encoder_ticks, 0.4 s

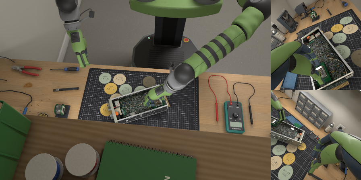R joints 56 20 47 110 -39 22 -3, 610 -395 225, 0 0 -100, 98 22 0, 32, tips 15 17 147, 23 65 144, 6 65 143. L joints 7 72 47 70 -56 44 -23, 726 -56 79, -3 8 -100, -39 92 9, 40, tips 16 -14 147, 23 -69 144, 6 -69 144. Torso joints 534. Camera 1134 -72 1027, -43 -9 -90, -11 99 -5
2688,2273,2583,3303,1605,2293,2014,32,15,17,147,23,65,144,6,65,143,2133,2868,2581,2845,1412,2551,1790,40,16,-14,147,23,-69,144,6,-69,144,534

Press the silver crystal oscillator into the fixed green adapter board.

2689,2274,2583,3303,1605,2293,2014,33,15,17,147,23,65,144,7,65,143,2124,2864,2577,2838,1414,2565,1793,38,15,-14,146,23,-65,143,6,-65,143,534
